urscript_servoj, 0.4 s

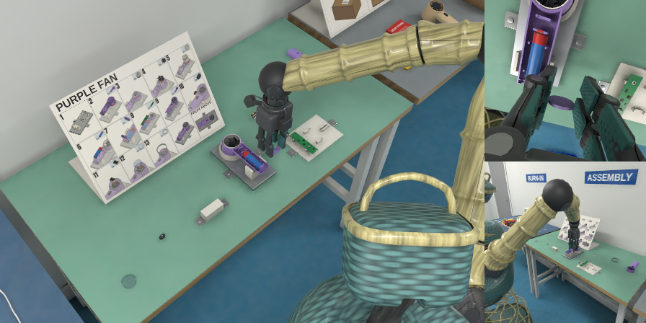R joints 145 31 39 115 -51 -62 37, 642 -136 101, 1 0 -100, 28 -96 0, 32. Torso joints 427. Base. Camera -123 335 1189, 54 -27 -79, -44 -90 0
servoj([2.5287, 0.5398, 0.6862, 2.0105, -0.8931, -1.0874, 0.6500])
rq_move(182)
set_torso([0.427])
set_base([0.000, 0.000, 0.0000])

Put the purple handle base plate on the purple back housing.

servoj([2.5092, 0.4753, 0.7205, 2.0317, -0.8762, -1.0396, 0.7181])
rq_move(193)
set_base([0.000, 0.000, 0.0002])
